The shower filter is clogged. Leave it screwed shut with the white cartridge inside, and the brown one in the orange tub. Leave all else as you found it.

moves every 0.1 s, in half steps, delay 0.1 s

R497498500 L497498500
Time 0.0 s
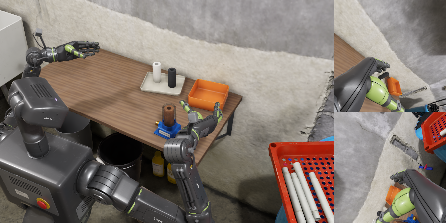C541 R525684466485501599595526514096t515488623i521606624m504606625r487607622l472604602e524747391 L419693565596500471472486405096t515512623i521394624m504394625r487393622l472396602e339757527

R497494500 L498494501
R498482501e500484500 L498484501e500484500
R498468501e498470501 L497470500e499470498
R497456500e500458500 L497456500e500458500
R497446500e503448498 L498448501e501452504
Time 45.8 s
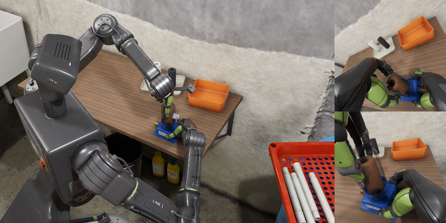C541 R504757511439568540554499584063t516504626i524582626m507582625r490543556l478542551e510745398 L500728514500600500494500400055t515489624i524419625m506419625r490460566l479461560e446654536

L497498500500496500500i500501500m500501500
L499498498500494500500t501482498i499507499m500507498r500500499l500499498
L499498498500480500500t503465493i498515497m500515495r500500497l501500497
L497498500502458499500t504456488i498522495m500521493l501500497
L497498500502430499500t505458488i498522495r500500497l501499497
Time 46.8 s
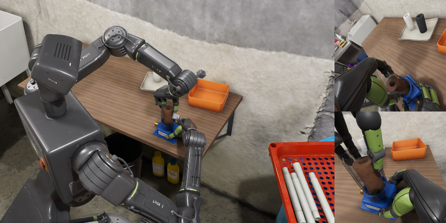C541 R504757511439568540554499584063t516504626i524582626m507582625r490543556l478542551e510746398 L500728513500600500574500433050t514487624i524422625m506422625r490460560l479461554e455664530

L497498500502400499500
L497496500502400499500
L497498502500400500500r499499499l500499499
L497498502500398500500
L496498501500398500500
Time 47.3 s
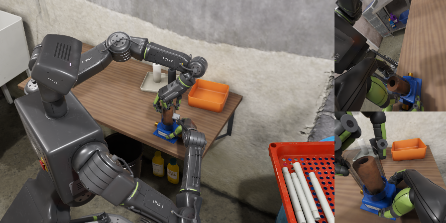C541 R504757511439568540554499584063t516504626i524582626m507582625r490543556l478542551e510746398 L500728514500600500597500522050t514487624i524422625m505422625r490459557l479459552e455670533

L497498500500400500500r500499499l500499499e453506563
L497498500502400499500
L496496501502398499500
L496496501500398500500
L497498500499398498500
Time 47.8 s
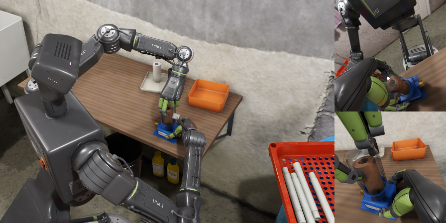C541 R504757511439568540554499584063t516504626i524582626m507582625r490543556l478542551e510745398 L500728514500600501537500593050t514487624i524422625m505422625r490458556l478458551e442669549

L497498500500398497500
L497498500502398499500e425444521
L496498498502400499500
L496498498502402499500
L499496498502418499500
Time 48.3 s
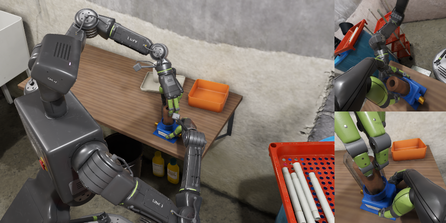C541 R504757511439568540554499584063t516504626i524582626m507582625r490543556l478542551e510746398 L500728514499600500445500584050t514487624i524422625m505422625r490458556l478458551e422657557

L499496498502440499500e494414438
L497490500500466500500
L498486501
L498490501
hold
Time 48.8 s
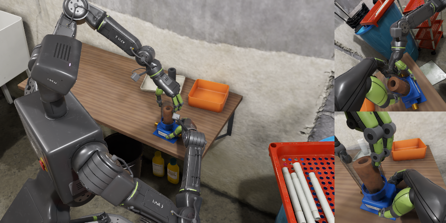C541 R504757511439568540554499584063t516504626i524582626m507582625r490543556l478542551e510746398 L500726514500600500413500549050t514487624i524422625m505422625r490458556l478458551e418640547

hold
L499478498502516499500
L499458498502534499500
L500436500500554500500
L497420500498570501500
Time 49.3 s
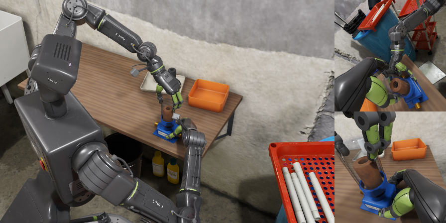C541 R504757511439568540554499584063t516504626i524582626m507582625r490543556l478542551e510746398 L500722514500600501420500560050t514487624i524422625m505422625r490458556l478458551e417643550

L496412501499576498500
L492418503499580498500
L474448513500584500500
L453482527498590501500
L433514541498592501500e519530508
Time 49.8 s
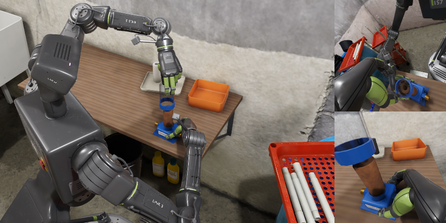C541 R504757511439568540554499584063t516504626i524582626m507582625r490543556l478542551e510746398 L499703515501600500471500596050t514487624i524422625m505422625r490458556l478458551e423653555

L422534549500592500500
L416542552501594502500
L419546549501596502500
L433556541501596502500
L450570530501596502500e514516499
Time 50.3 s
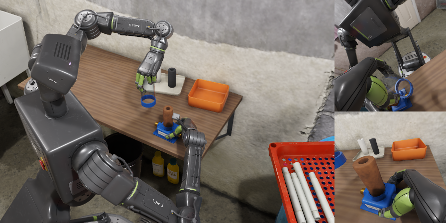C541 R504757511439568540554499584063t516504626i524582626m507582625r490543556l478542551e510745398 L478711528502600499562500579050t514487624i524422625m505422625r490458556l478458551e424661559

L470586516501596502500e530498484
L485594507502592503500e541500478
L493586501501576502500e538514483
L496570498500556500500t503456486m500523493r500499500
L497546500500530500500
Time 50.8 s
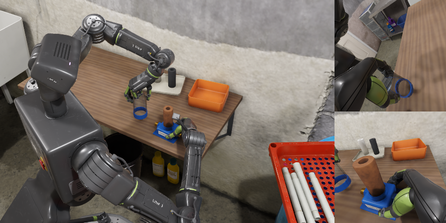C541 R504757511439568540554499584063t516504626i524582626m507582625r490543556l478542551e510745398 L471733533500600499600500506050t514487624i524422625m505422625r490458556l478458551e431665556

L500528500
L499514498
hold
L497502500500500500500
hold
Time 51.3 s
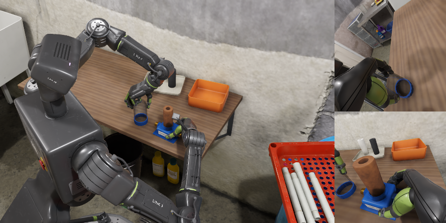C541 R504757511439568540554499584063t516504626i524582626m507582625r490543556l478542551e510746398 L470740533500600499600500493050t513487624i524422625m506422625r490457556l478458551e433668556

Lt503466492i499518497m500518495
L499500498500498500500t501488499i500506500m500506499
Lt500501500i500499500m500499500
L499500498500496500500t500503500i499497500m500497500
L499496498500498500500t500504500i499495500m500495500
L498480501500514500500t501509500i499490500m500491500r500502503l501502502
L498458501500532500500t502506500i500493500m500493500r500503504l500501503e500462484
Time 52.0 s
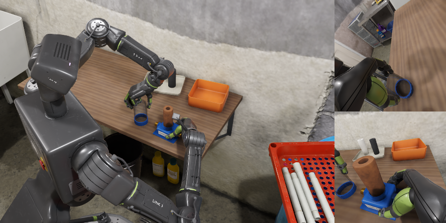C541 R504757511439568540554499584063t516504626i524582626m507582625r490543556l478542551e510746398 L470740532500600499600500494057t513490624i524419625m506418625r490457556l478458551e433668556

L499432498500556500500t502501500i500498500m500498500r500501505l501502506e496426470
L500412497502574499500r500501503l500501503e487410462
L508410491503586498500t500497500r500500502l501502503e481404454
L518424483506590495500t500498500m501501500r500500502l501501503e481422457
L539454469513588487500r500500502
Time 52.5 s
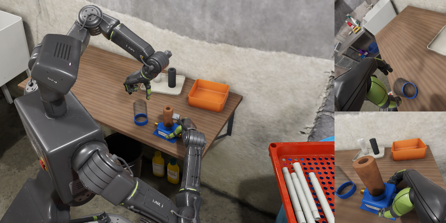C541 R504757511439568540554499584063t516504626i524582626m507582625r490543556l478542551e510745398 L471722532501600500581499442065t515494624i523413626m506413626r490460562l478461556e430649548

L558486457515582480500r500500502l500500502
Rt505538496 L568502451513578474500r500500502
L569506452508578471500r500500502
L565508456504576469500
L559510461499570470500
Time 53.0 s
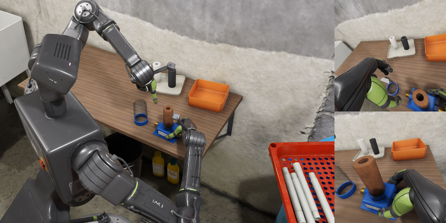C541 R504757511439568540554499584063t516504626i524582626m507582625r490543556l478542551e510745398 L488717521522597504515501401064t515493624i523414626m507414626r490460565l479461559e430643542

L540514473496554475500
L520518487495538484500
L505512496497520492500
hold
L498498501
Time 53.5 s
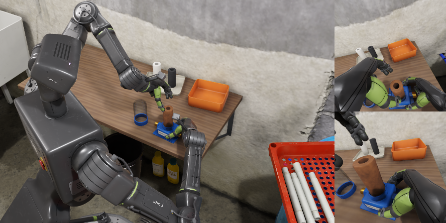C541 R504757511439568540554499584063t517504626i524582626m507582625r490543556l478542551e510745398 L498721514538592489471501404064t515493624i523414626m507414626r490460566l479461559e427648548

hold
hold
Rt503538496
L500504500t500488500i500511500m500512500
L503516498499500498500
L505530496t500489500i500511500m500512500
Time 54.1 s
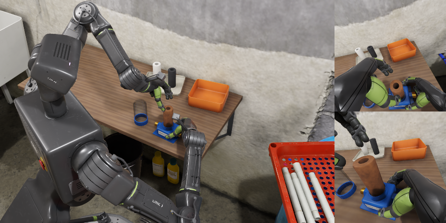C541 R504757511439568540554499584063t516504626i524582626m507582625r490543556l478542551e510745398 L498722514538592489471500404052t515487624i524419626m507420626r490460566l479461559e427648549

L505542496t500490500i500513500m500513500
L503544498t500491500m500506500
L502536499499500498500t500499500i500506500m500501500
L499528498t501485497i499506498m499507497r500500499
L499518498t502469490i498514495m499516494r500500497l500499498
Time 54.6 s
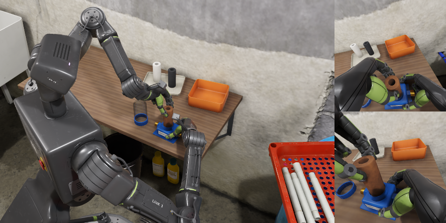C541 R504757511439568540554498584063t516504626i524582626m507582625r490543556l478542551e510745398 L500731514540591488471500404035t516480625i524431626m507430626r490460566l479461559e432653549

L496508498t504458482i497520493m499521491l501500497
Lr500500497l501499497
Lt503459482i497522493m499523491r500500497l501499498
Ll500500498
Lt502460483i497521493m499522491r500500497l500500498
Lt502462485i497520494m498521492l500500498
R497502500 Lt501464486i498519494m498520492r500499497l500499498
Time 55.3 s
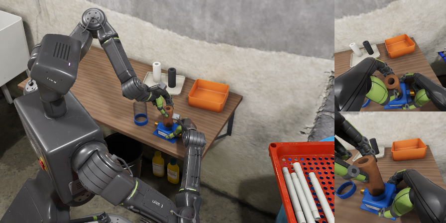C541 R504757511439568540554499584063t516504626i524582626m507582625r490543556l478542551e510745398 L500732514540591488471500404031t517477624i524432625m507431625r490460560l479460555e433654549

R497504500 Lt501466487i498518494m499519493l500499498
R497506500 Lt501468489i498517495m500518494l500499498
R497508500 Lt500469489i497516495m500517494r499499498
Ll500499499
R497508500 L497502500t500470490r499499499
L497494500
L497482500t500467489i498517495m499518494r500499500
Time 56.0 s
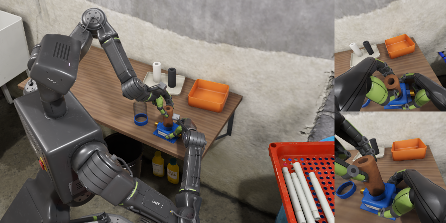C541 R504757511439568540554498584063t517504626i524582626m507582625r490543556l478542551e510746398 L500732514540591488471500404031t516477624i524432625m507431625r490458556l478458551e433654549

Rt501538496 L497468500
L497456500
L500442503500498497500t506469490i498515496
L505430506500496500500t507470490i498513496m499518493
L519426523500492500500t507471491m499517493
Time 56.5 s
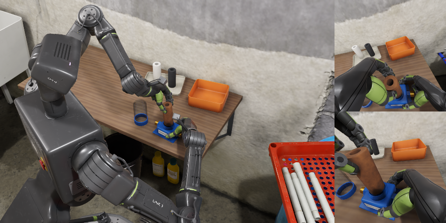C541 R504757511439568540554498584063t518504626i524582626m507582625r490543556l478542551e510746398 L500726514539591488471500404031t510477624i524433625m507430626r490457556l478458551e430651549

R496504498 L539450549500490500500t505473492
L558476566500490500500i498513496m500516494e502508503
R497502500 L566494573500490500500t504471491e514516502
R499500498 L564500571500492500500e520522502
L563502573500492500500e524526501
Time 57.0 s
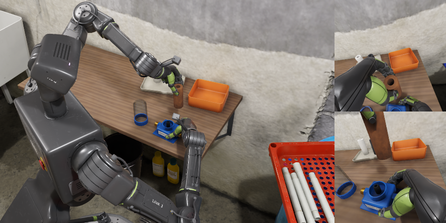C541 R504757511439568540554499584063t516504626i524582626m507582625r490543556l478542551e510746398 L512713527540591491480500402031t514478624i524433625m507431626r490457556l478458551e428649549

L563502573502492499500e529526498
L563506573502490499500e535528493
L564510571500490500500e540534489
L564514571499492498500e543536486
L562520568500492497500
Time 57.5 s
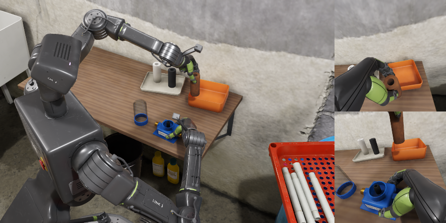C541 R504757511439568540554499584063t515504626i524582626m507582625r490543556l478542551e510746398 L528714546540591494487500401031t514478624i525433625m507431626r490457556l478458551e436656548

L558526564502492499500t505471491i497513496
L547528552502492499500
L533524538502494499500
L519516521
Lt503469490i498515496
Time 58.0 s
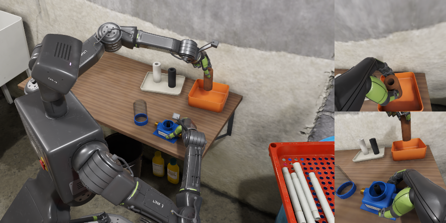C541 R504757511439568540554499584063t515504626i524582626m507582625r490543556l478542551e510745398 L544720564541591497495499400031t516478624i524432625m507431626r490457556l478458551e446667543

hold
hold
L502510499
L505524496501498502500
L505544496502500503500
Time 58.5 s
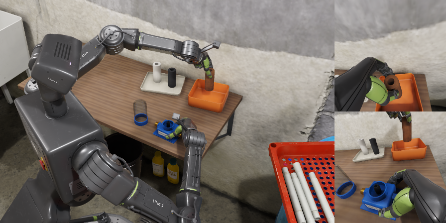C541 R504757511439568540554499584063t515504626i524582626m507582625r490543556l478542551e510745398 L545722565541591498495500400031t516478624i524432626m507431626r490457556l478458551e448669543

L500556497504500505500t503470491i498514496
L499556498
L499550498502500503500
L497536500
L497522500
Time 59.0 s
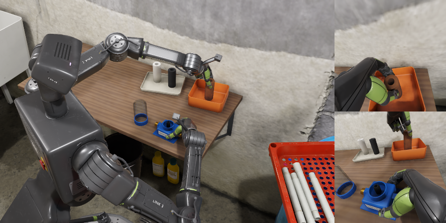C541 R504757511439568540554499584063t515504626i524582626m507582625r490543556l478542551e510745398 L546735564538593500495502400031t516478624i524432626m507431626r490457556l478458551e451676541

L497510500
Lt502471491
hold
hold
L499504498500498500500t501485496i499507498m499508497
Lt501500500i500501500m500501500
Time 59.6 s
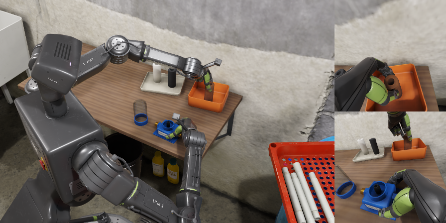C541 R504757511439568540554499584063t515504626i524582626m507582625r490543556l478542551e510745398 L546740564537593500495502400031t516478624i524432626m507431626r490457556l478458551e452678541

L497502500500498500500t500502500i500498500m500498500
Lt500504500i500496500m501496500
L499502498498498501500t499508500i500489500m500489500r500501502l500501501
L499498498500496500500t499516499i500482499m500483499r500501504l500500503
L497478500500496500500t499511500i500487500m499488500l500501503
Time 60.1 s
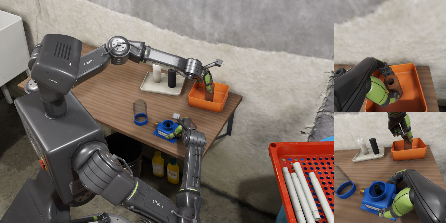C541 R504757511439568540554499584063t515504626i524582626m507582625r490543556l478542551e510745398 L546741564537593500497502400042t516483624i524427626m507426626r490458557l478458551e453679540

Rt504538497 L496456501500494500500t500505500r500501506l501502506
L492430503497492500500m499499500r500501505
L485416507497490500500t500499500r500501505l500500503
L457432526499488498500t500499500r500500502l500500502
L427464543500486497500r500500502
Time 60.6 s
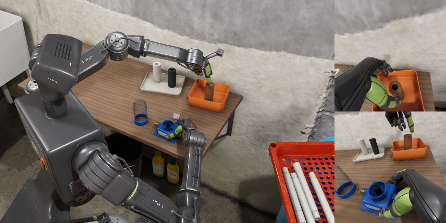C541 R504757511439568540554499584063t516504626i524582626m507582625r490543556l478542551e510745398 L545727565537593502504501400065t515493624i524413626m506414625r490459564l478461558e451672540

L408488555500486497500r500500501
L404498556499486496500
L404502556498486497500
L406502555499488498500e427482543
L406502555502488499500
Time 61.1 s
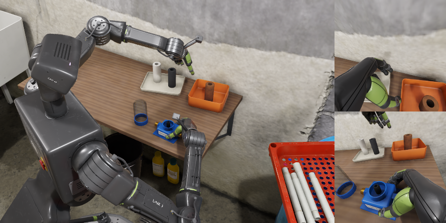C541 R504757511439568540554499584063t516504626i524582626m507582625r490543556l478542551e510745398 L522723579540592507517500401064t515493624i524414626m506413625r490460566l478461559e432664555

L407502553500488497500
L407502553500486497500
L407504553502486499500e418520535
L410506551502488499500e418528532
L419514546500488497500e431522522
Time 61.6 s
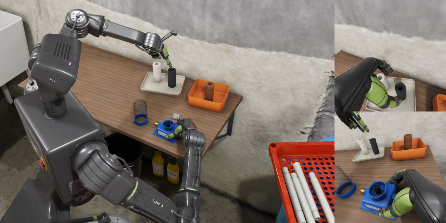C541 R504757511439568540554499584063t516504626i524582626m507582625r490543556l478542551e510745398 L497724594541590512529500404064t515493624i524414626m506413625r490460566l478461559e410663565

L445522531500490497500e459516512
L473528514502492499500e485524510
L490520503
L497506500
hold
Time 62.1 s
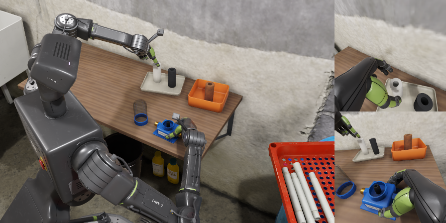C541 R504757511439568540554499584063t516504626i524582626m507582625r490543556l478542551e510745398 L484730602541590516536500407064t515493624i524414626m506413625r490460566l478461559e399669569

hold
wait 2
L502496496
hold
L500496497
hold
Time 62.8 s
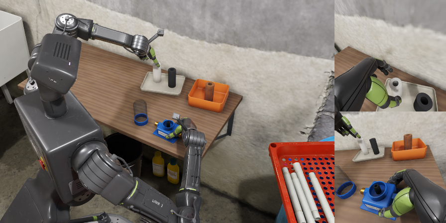C541 R504757511439568540554499584063t516504626i524582626m507582625r490543556l478542551e510745398 L484730602541590516536500407064t515493624i524414626m506413625r490460566l478461559e400669569

hold
L502508503t500488500i500511500m500512500
L505520506
L505534506t500488500i500511500m500512500
L505540506t500490500i500513500m500512500
L504536502498500501500t500491500i500506500m500505500
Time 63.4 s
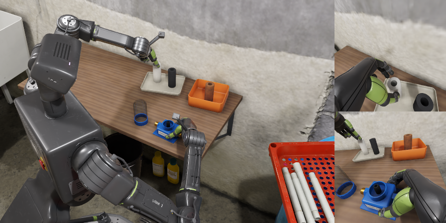C541 R504757511439568540554499584063t516504626i524582626m507582625r490543556l478542551e510745398 L485734603541590516536500407042t515482624i524424626m506425625r490460566l478461559e401671569

L502528499t500496500i500504500m500506500
Lt500493498i499506498m500504498r500500499
L499512498t501477493i498515496m500512495r500500497l501500498
Lt503462485i497521493m499517492
Lt503459483i497522493m499518493r500500497l501499497
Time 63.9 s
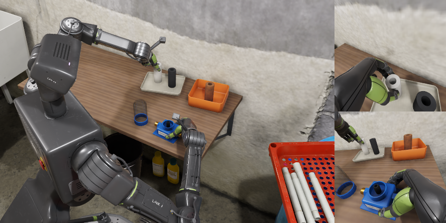C541 R504757511439568540554499584063t516504626i524582626m507582625r490543556l478542551e510745398 L486740604541590516536500407032t516478624i524430625m506432625r490460565l478461559e403674569

Lt504458482i497523492m499520492r500500497
Lt504459483l501500498
Lt504461484i496523493m500519492r500500497l500500498
Lt503464486i496521493m500518493l500500498
Lt502467488i496520494m500516494r500499497l500500498
Lt502470490i497518495m500515495r500499497l500499498
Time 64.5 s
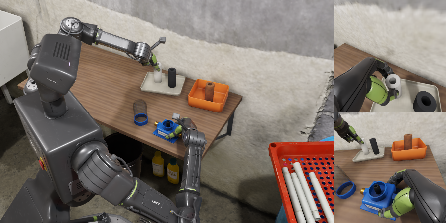C541 R504757511439568540554499584063t516504626i524582626m507582625r490543556l478542551e510745398 L486740604541590516536500407031t516477624i524430626m506432625r490460560l479460554e403674569

Lt502472491m500514495l500499498
Lt502473491i498517495m500513495r500499498l500499498
L499502498t501474492i498516496
L499496498m499513496r499499499l500499499
L499482498500502500500t502473491i497517495r499499499
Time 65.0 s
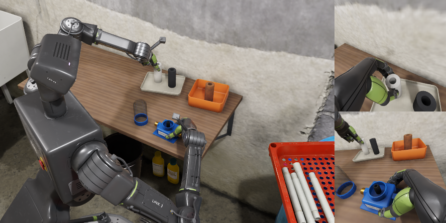C541 R504757511439568540554499584063t516504626i524582626m507582625r490543556l478542551e510745398 L486740604541590516536500407031t515477624i525430626m507432625r490458556l478459551e403674569

L499462498500506500500
L499432498500510500500
L499414496500514500500
L502406483500518500500e471464492
L504412463500520500500e475464492
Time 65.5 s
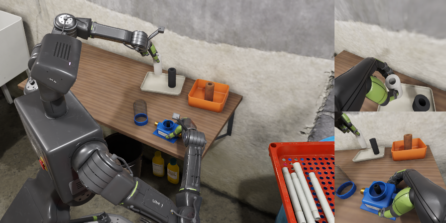C541 R504757511439568540554499584063t516504626i524582626m507582625r490543556l478542551e510745398 L486725603542590512528500404031t515477624i524431626m506432625r490458556l478458551e398669569

L509442434500520500500e484474492
L511474412500520500500e498482494
L514492399500518500500
L516494398500516500500
L516498398500518500500t503472491m500513495r500499500
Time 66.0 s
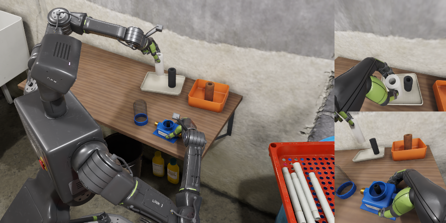C541 R504757511439568540554499584063t516504626i524582626m507582625r490543556l478542551e510745398 L489715582543590505510500401031t515477624i524431626m506432625r490458556l478458551e395662567

L516498398500518500500
L514500399500516500500
L514500399500518500500e534480485
L514500399497518500500e539476482
L513498398497516500500
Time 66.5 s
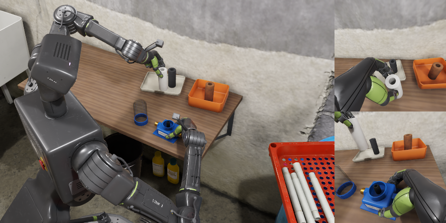C541 R504757511439568540554499584063t516504626i524582626m507582625r490543556l478542551e510746398 L493715554544590498494501400031t515477624i524431626m506432625r490457556l478458551e403658564

L516496398500518500500
L514500399500518500500
L514498399500516500500
L514502402500516500500
L513516413500516500500e556492468
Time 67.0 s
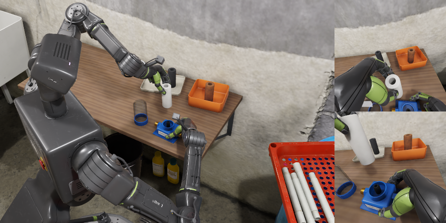C541 R504757511439568540554499584063t516504626i524582626m507582625r490543556l478542551e510745398 L498715526543590491478500402031t515477624i524431626m506432625r490457556l478458551e417653558

L510530428498514501500e552500472
L505536458
L500536484
L496522498
hold
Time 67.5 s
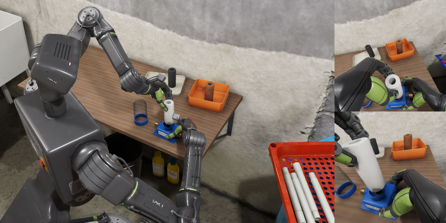C541 R504757511439568540554499584063t516504626i524582626m507582625r490543556l478542551e510745398 L500723513541590487471500404031t515477624i524431626m506432625r490457556l478458551e429654552

L498498501
Lt504472491
hold
hold
hold
L497500502
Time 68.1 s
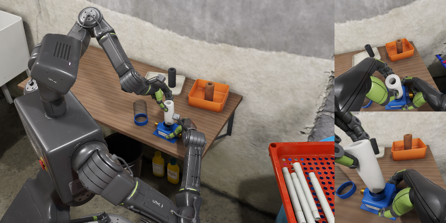C541 R504757511439568540554499584063t516504626i524582626m507582625r490543556l478542551e510745398 L500724513541590487471500404031t515477624i524431626m506432625r490457556l478458551e429655552

hold
L497498500
hold
hold
L496506501504500502500
L494514502505500503500
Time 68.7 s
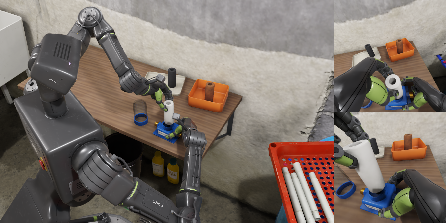C541 R504757511439568540554499584063t516504626i524582626m507582625r490543556l478542551e510745398 L499724514541590487471500404031t515477624i524431626m506432625r490457556l478458551e429655552

L494522502505500503500
L494526502
L493532501
L493536501t502470491i498518495
L494536499
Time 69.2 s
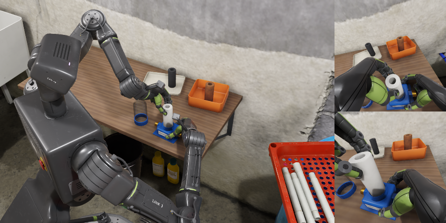C541 R504757511439568540554499584063t516504626i524582626m507582625r490543556l478542551e510745398 L498729514540591490471502404031t517478624i524431626m506433625r490457556l478458551e432657552

L497532500
L493530501
Li497517495m500513495
Lt500469490i496518495m500514495
Lt499468489i496519494m499515494
L496526501t499475493i497515496m499511496
